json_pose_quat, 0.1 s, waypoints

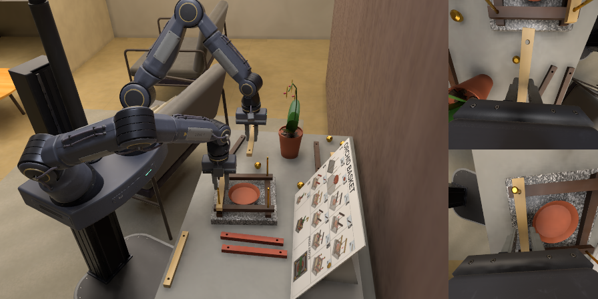R 417 156 78, 0 0 -100, 90 44 0, 27. L 412 399 127, 0 0 -100, -93 -36 0, 19. Base. Camera 955 -640 937, -44 68 -59, 86 50 -6
{"right": {"position": [0.417, 0.156, 0.078], "rotation": [0.001, 0.531, 0.847, 0.000], "gripper": 0.027}, "left": {"position": [0.412, 0.399, 0.127], "rotation": [0.001, 0.825, -0.564, -0.001], "gripper": 0.019}, "base": [0.000, 0.000, 0.000]}

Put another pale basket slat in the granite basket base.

{"right": {"position": [0.426, 0.150, 0.153], "rotation": [0.001, 0.576, 0.818, 0.001]}, "left": {"position": [0.461, 0.331, 0.173], "rotation": [0.002, 0.820, -0.572, -0.002], "gripper": 0.000}, "base": [0.000, 0.001, 0.000]}
